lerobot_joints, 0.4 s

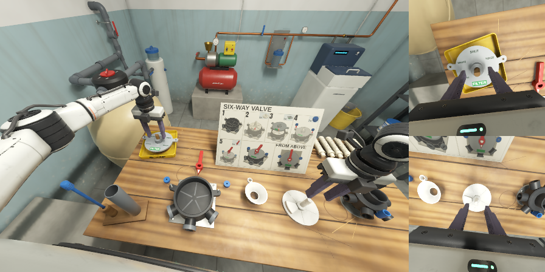R joints 107 71 -120 119 89 -76 46, 376 -332 133, -1 0 -100, 0 -100 0, 46. L joints 75 35 -79 53 78 -85 19, 596 333 83, 0 0 -100, 3 -100 0, 66. Torso joints 398. Base. Head 9 46. Camera 150 12 588, 69 11 -72, 16 -99 0
{"right_j1.pos": 107.2, "right_j2.pos": 71.1, "right_j3.pos": -119.8, "right_j4.pos": 118.7, "right_j5.pos": 89.0, "right_j6.pos": -75.9, "right_j7.pos": 46.3, "right_grip.pos": 36, "left_j1.pos": 74.6, "left_j2.pos": 34.9, "left_j3.pos": -78.7, "left_j4.pos": 52.9, "left_j5.pos": 78.4, "left_j6.pos": -84.6, "left_j7.pos": 19.3, "left_grip.pos": 51, "t1.pos": 398.1, "forward.pos": 0.0, "left.pos": 0.0, "turn_left.pos": 0.0, "pan.pos": 8.9, "tilt.pos": 46.1}

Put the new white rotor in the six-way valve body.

{"right_j1.pos": 105.0, "right_j2.pos": 70.4, "right_j3.pos": -121.5, "right_j4.pos": 118.1, "right_j5.pos": 86.4, "right_j6.pos": -72.3, "right_j7.pos": 46.9, "right_grip.pos": 36, "left_j1.pos": 74.6, "left_j2.pos": 34.8, "left_j3.pos": -78.7, "left_j4.pos": 52.8, "left_j5.pos": 78.4, "left_j6.pos": -84.6, "left_j7.pos": 19.2, "left_grip.pos": 51, "t1.pos": 398.1, "forward.pos": -0.1, "left.pos": 0.2, "turn_left.pos": 0.0, "pan.pos": 9.0, "tilt.pos": 46.1}
